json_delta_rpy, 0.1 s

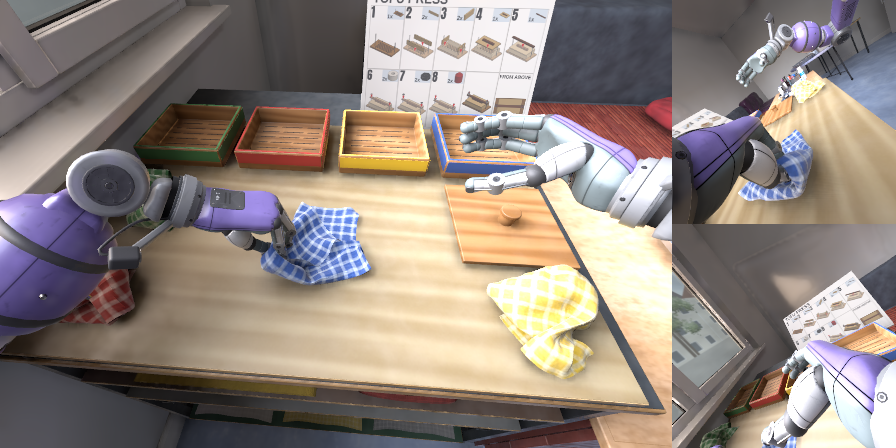R 480 -163 221, 20 93 -30, 98 -19 6, 80, tips 15 -1 124, 21 94 125, 4 94 125, -12 95 122. L 452 88 60, 6 -27 -96, -19 94 -27, 0, tips 13 -42 124, 22 -48 125, 3 -50 126, -12 -47 121. Base. Head 0 50. Camera 197 -1 431, 64 0 -77, 0 -100 0

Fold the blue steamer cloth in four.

{"left": {"position": {"x": 0.0, "y": 1.0, "z": 0.9}, "thumb": {"thumb_x": -3.0, "thumb_y": 21.0, "thumb_z": 14.0}, "index": {"index_x": 2.0, "index_y": -18.0, "index_z": 9.0}, "middle": {"middle_x": -1.0, "middle_y": -15.0, "middle_z": 5.0}, "ring": {"ring_x": 0.0, "ring_y": -7.0, "ring_z": 0.0}}}
